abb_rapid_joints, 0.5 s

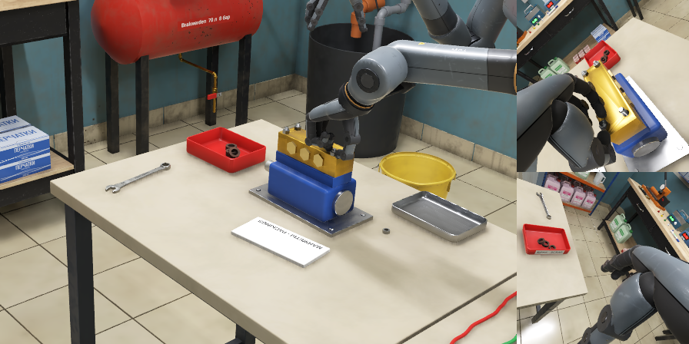R joints 9 10 -18 135 -1 -106 22, 480 -174 263, 0 0 -100, 100 0 0, 96, tips 17 -13 122, 29 106 123, 6 107 125, -18 107 121. L joints 10 76 -27 118 77 -46 -13, 503 281 139, -2 0 -100, -69 72 1, 8, tips 18 -29 107, 25 -64 109, 6 -43 75, -13 -40 66. Torso joints 739. Base. Camera 634 1745 787, 0 -90 -43, -100 -3 5
T_ROB_R: MoveAbsJ [9.4,9.6,-17.5,135.0,-1.5,-106.1,21.8], vmax, fine, tool0;
T_ROB_R: g_MoveTo 96.0;
T_ROB_R: Set_thumb [16.9,-12.7,121.9];
T_ROB_R: Set_index [29.1,106.0,123.5];
T_ROB_R: Set_middle [5.6,107.0,124.6];
T_ROB_R: Set_ring [-18.0,106.8,121.1];
T_ROB_L: MoveAbsJ [9.5,75.8,-27.2,118.2,77.5,-45.9,-12.8], vmax, fine, tool0;
T_ROB_L: g_MoveTo 8.0;
T_ROB_L: Set_thumb [17.6,-29.0,107.3];
T_ROB_L: Set_index [25.5,-63.5,108.5];
T_ROB_L: Set_middle [5.6,-43.5,74.8];
T_ROB_L: Set_ring [-13.1,-40.3,66.4];
Set_torso [738.9];
Set_base [0.0,0.0,0.0];

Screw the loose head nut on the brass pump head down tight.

T_ROB_R: MoveAbsJ [9.4,9.6,-17.5,135.1,-1.5,-106.1,21.8], vmax, fine, tool0;
T_ROB_L: MoveAbsJ [3.1,72.9,-24.1,122.3,59.3,-45.7,9.3], vmax, fine, tool0;
T_ROB_L: g_MoveTo 2.8;
T_ROB_L: Set_thumb [17.6,-29.5,107.4];
T_ROB_L: Set_index [25.2,-56.3,108.5];
T_ROB_L: Set_middle [5.6,-43.5,74.9];
T_ROB_L: Set_ring [-13.2,-40.8,66.2];
Set_base [-0.1,0.0,0.0];
